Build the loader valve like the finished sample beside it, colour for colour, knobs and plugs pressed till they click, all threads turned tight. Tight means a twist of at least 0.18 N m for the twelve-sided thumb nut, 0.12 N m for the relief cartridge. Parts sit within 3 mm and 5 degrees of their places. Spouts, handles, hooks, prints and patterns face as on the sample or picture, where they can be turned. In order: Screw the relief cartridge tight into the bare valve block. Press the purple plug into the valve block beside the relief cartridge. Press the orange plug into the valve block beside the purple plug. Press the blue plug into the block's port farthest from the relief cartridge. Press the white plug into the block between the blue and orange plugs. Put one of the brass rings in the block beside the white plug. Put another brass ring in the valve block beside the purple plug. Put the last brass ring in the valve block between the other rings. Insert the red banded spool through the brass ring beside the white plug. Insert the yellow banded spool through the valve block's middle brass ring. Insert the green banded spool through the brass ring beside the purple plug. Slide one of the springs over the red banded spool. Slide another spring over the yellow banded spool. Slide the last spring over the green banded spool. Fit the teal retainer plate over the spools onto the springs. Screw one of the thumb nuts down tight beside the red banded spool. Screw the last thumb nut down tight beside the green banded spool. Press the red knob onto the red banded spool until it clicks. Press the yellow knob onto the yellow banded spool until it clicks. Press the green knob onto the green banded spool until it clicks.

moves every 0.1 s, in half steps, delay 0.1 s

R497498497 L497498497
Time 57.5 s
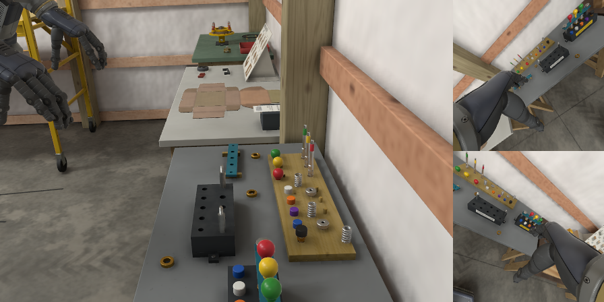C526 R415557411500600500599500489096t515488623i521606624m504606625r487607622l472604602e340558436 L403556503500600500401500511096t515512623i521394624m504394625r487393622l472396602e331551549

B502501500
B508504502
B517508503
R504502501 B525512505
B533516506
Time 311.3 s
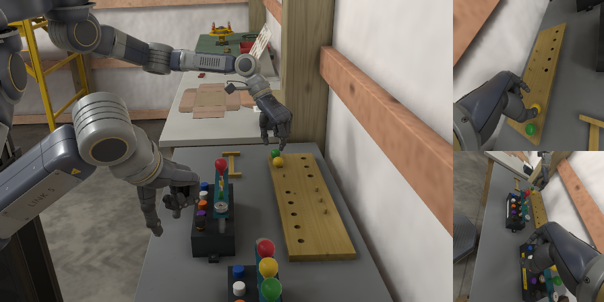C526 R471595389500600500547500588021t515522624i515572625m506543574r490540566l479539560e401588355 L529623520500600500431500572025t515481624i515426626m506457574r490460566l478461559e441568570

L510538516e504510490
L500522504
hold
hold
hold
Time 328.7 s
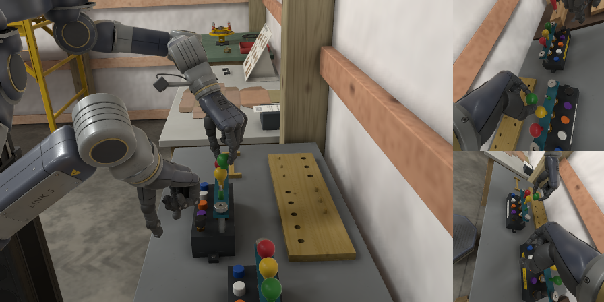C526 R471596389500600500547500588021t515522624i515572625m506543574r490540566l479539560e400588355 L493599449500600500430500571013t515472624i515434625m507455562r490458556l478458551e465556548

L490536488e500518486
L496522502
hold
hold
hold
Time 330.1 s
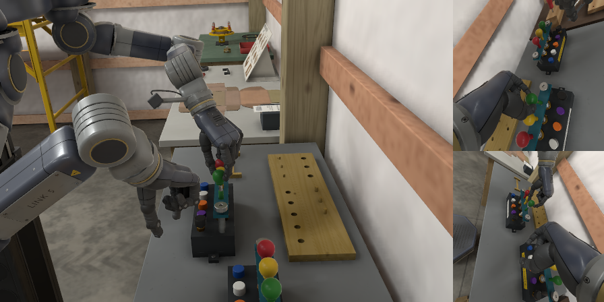C526 R471596389500600500547500588021t515522624i515572625m506543574r490540566l479539560e401588355 L491605445500600500430500571013t515472624i515434625m507455562r490458556l478458551e466559543

hold
L498500502t505467486i506532486r500499500
L498506502t505465485i506534485
L498510502t505464484
L498510502i507534484
L498510502
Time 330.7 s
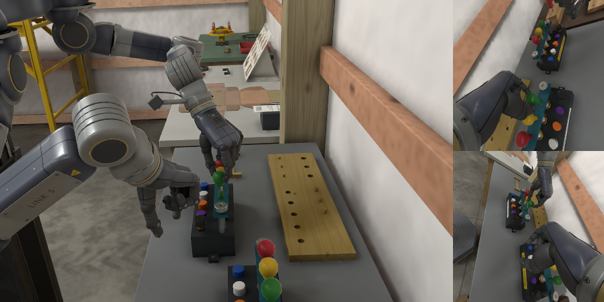C526 R471596389500600500547500588021t515522624i515572625m506543574r490540566l479539560e401588355 L491606445500600500430500571012t515471624i515434625m507455562r490457556l478458551e466560543

L498510502
L498510502
L498510502
L498510502
L498510502
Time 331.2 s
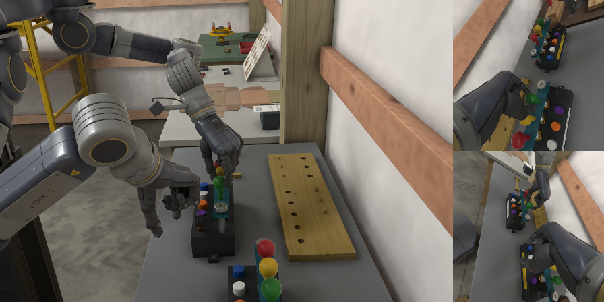C526 R471595389500600500547500588021t515522624i515572625m506543574r490540566l479539560e401588355 L491609445500600500430500571012t515471624i515434625m507455562r490457556l478458551e466562543

L498514504
L498518502
L496524502
L496526502
L496530504
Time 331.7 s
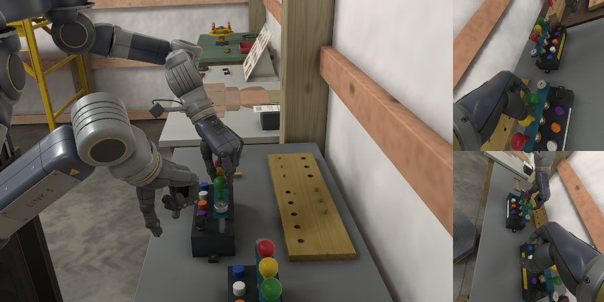C526 R471595389500600500547500588021t515522624i515572625m506543574r490540566l479539560e401588355 L491610445501600499430501571012t515471624i515434625m507455562r490457556l478458551e465563543

L496534504
L496538502
L496542502
L502500500500500500500
L502500500
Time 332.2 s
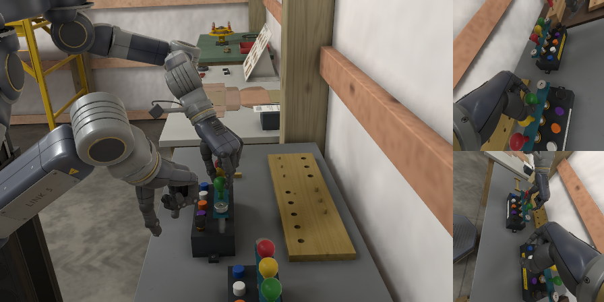C526 R471595389500600500547500588021t515522624i515572625m506543574r490540566l479539560e401588355 L491610445502600498430502571012t515472623i515434624m507455562r490457556l478458551e465564543

hold
Li506532485
hold
hold
hold
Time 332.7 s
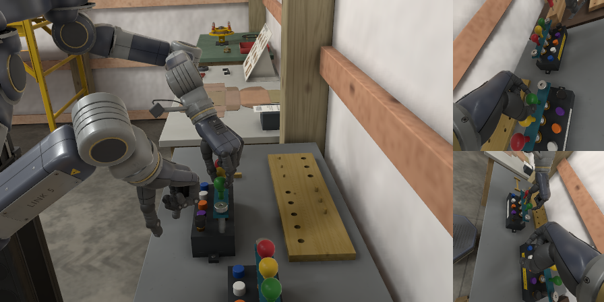C526 R471595389500600500547500588021t515522624i515572625m506543574r490540566l479539560e401588355 L492610445502600499430502571012t515472624i516435625m507455562r490457556l478458551e465564543

L500502500t502477493i503521493
L500500500t500496499i500504499
Lt500501500i500499500
Lt500502500i500497500
R498500502 L498500502t500502500i500496500
Lt500505500i500495500m500501502r500501501l500501501
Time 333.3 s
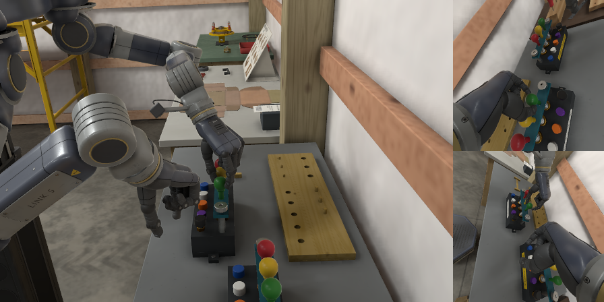C526 R471595389500600500547500588021t515522624i515572625m506543574r490540566l479539560e401588355 L492610445501600499430502571016t515475624i516433625m507455562r490457556l478458551e465564543

Lt500505500m500501506r500503503
Lt500503500m499500507r500502506l501502505
L498494500m499500506r500501504l501501504
L498476502t500499500m500500505r500500503l501501506
L496456506t500504501i499494501m500501504r500500502e508474504
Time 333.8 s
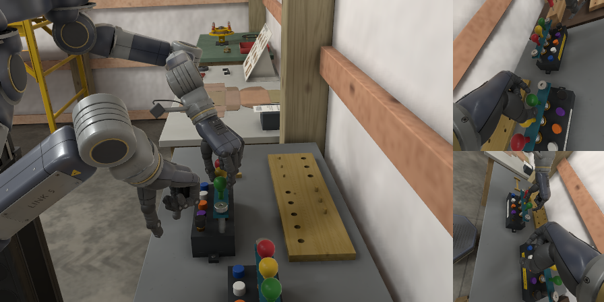C526 R471596389500600500547500588021t515522624i515572625m506543574r490540566l479539560e401588355 L492609445502600499430502571023t515480624i516428625m506456570r490460561l478460555e465564543

L488448528t500513501i499486501m500500503r500500502l501501503e500470524
L482448556t500515500i499485500r500500502l500500502e484474550
L474462582m500500501r500500502e464486574
L468476596r500500502e446494586
L468486598e434498586
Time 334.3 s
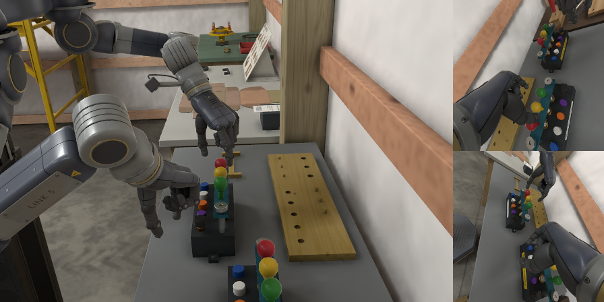C526 R471596389500600500547500588021t515522624i515572625m506543574r490540566l479539560e401588355 L489597455502600498430502571045t515494625i514412625m506456574r490460564l479461559e462558553

L470488592r500500501e428498582
L476492572e440498558
L484496548e458496538
L492498524
hold
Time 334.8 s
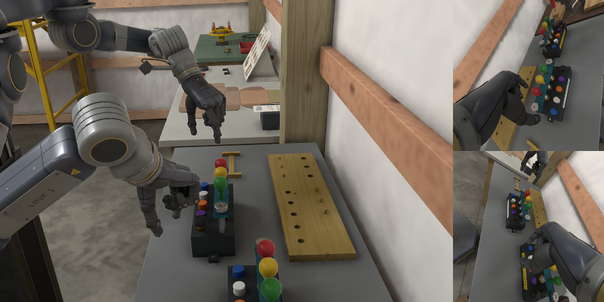C526 R471596389500600500547500588021t515522624i515572625m506543574r490540566l479539560e401588355 L482595477502600498430503571047t515496624i514411625m506456574r490460566l478461560e445557572

hold
hold
hold
hold
hold
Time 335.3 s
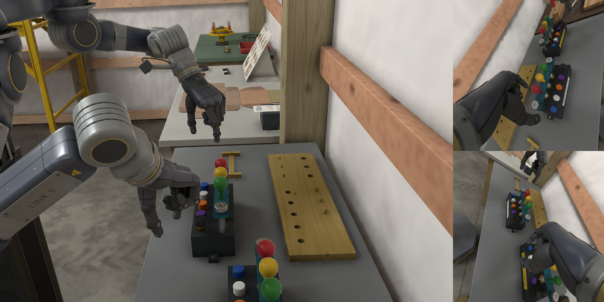C526 R471596389500600500547500588021t515522624i515572625m506543574r490540566l479539560e401588355 L482595478502600499430502571047t515496624i514411625m506456574r490460566l478461560e444557573

hold
hold
hold
hold
hold
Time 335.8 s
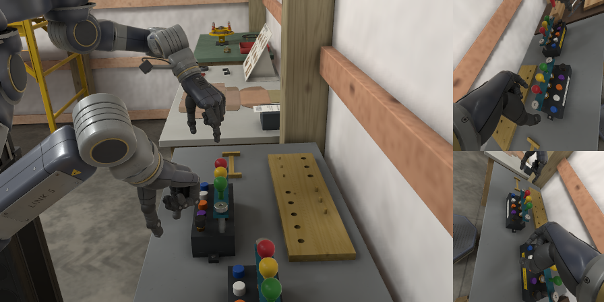C526 R471596389500600500547500588021t515522624i515572625m506543574r490540566l479539560e401588355 L482595478502600499430502571047t515496624i514411625m506456574r490460566l478461560e444557573

done
